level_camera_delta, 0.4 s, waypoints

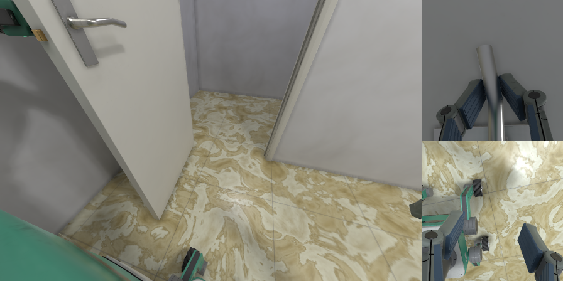R 400 258 89, 0 100 0, 76 0 -65, 58. L -412 2 523, 95 4 30, 1 -99 12, 17. Base. Head 23 40. Camera 1024, 0 65 76, 100 0 0

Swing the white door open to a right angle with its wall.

R500500500500500500500 L499502496500501500483 B460566466
